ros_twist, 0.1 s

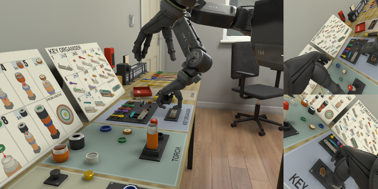R 462 -60 32, 0 0 -100, 95 -32 0, 14, tips 14 21 90, 14 58 91, 5 37 62, -8 34 56, -17 33 50. L 541 94 242, 0 0 -100, -72 70 0, 81, tips 13 10 103, 18 -89 104, 3 -90 105, -11 -90 102, -24 -88 86. Base. Camera 661 693 307, -12 -95 -27, -99 13 -1

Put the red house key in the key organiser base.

right_twist: {linear: {x: 0.095, y: -0.055, z: 0.002}, angular: {x: 0.00, y: 0.00, z: 1.28}}
right_gripper: {position: 0.014}
right_thumb: {thumb_x: 0.000, thumb_y: 0.000, thumb_z: 0.000}
right_index: {index_x: 0.000, index_y: 0.000, index_z: 0.000}
right_middle: {middle_x: 0.000, middle_y: 0.000, middle_z: 0.000}
right_ring: {ring_x: 0.000, ring_y: 0.000, ring_z: 0.000}
right_little: {little_x: 0.000, little_y: 0.000, little_z: 0.000}
left_twist: {linear: {x: -0.001, y: 0.003, z: 0.000}, angular: {x: 0.00, y: 0.00, z: 0.00}}
left_gripper: {position: 0.081}
left_thumb: {thumb_x: 0.000, thumb_y: 0.000, thumb_z: 0.000}
left_index: {index_x: 0.000, index_y: 0.000, index_z: 0.000}
left_middle: {middle_x: 0.000, middle_y: 0.000, middle_z: 0.000}
left_ring: {ring_x: 0.000, ring_y: 0.000, ring_z: 0.000}
left_little: {little_x: 0.000, little_y: 0.000, little_z: 0.000}
cmd_vel: {linear: {x: 0.000, y: 0.000}, angular: {z: 0.00}}
